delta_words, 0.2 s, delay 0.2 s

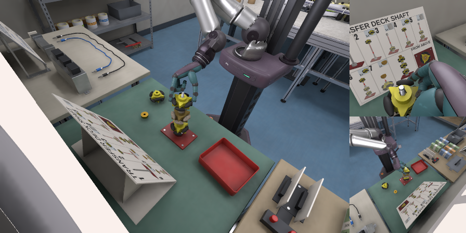R 49 439 485, 0 75 -66, -100 0 0, 47, tips 15 5 125, 15 91 127, 6 44 71, -10 40 63, -21 39 57. Camera 655, 3 74 67, 100 -4 0

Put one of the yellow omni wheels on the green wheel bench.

R left 2 up 24 tipaway 0 close 15t501523498i501484501m500500495r500500495l500500497
